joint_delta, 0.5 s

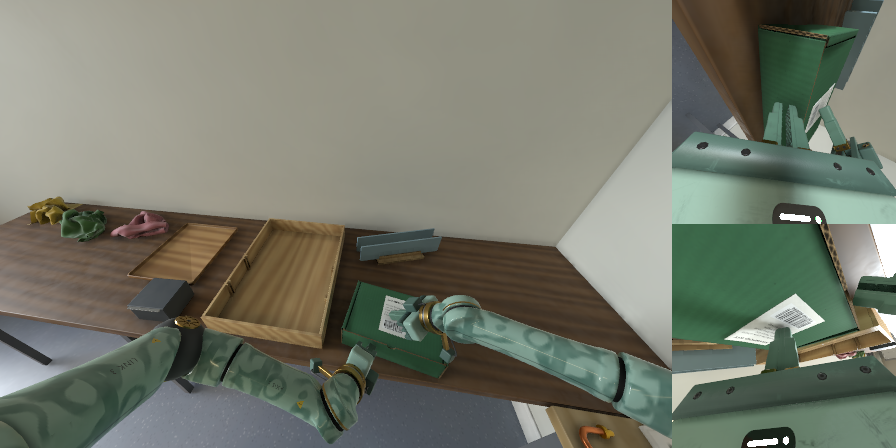R joints 57 40 -84 96 59 -39 23, 507 -98 95, 42 51 -75, -78 63 -1, 0. L joints 53 16 -109 98 3 -77 28, 418 -35 58, 76 -35 -55, 49 -25 83, 7. Torso joints 381. Base. Head 8 37. Camera 138 13 672, 79 12 -60, 15 -99 0

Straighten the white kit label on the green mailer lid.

R485518488553498489496500 L501498500497499503500501 B500500500
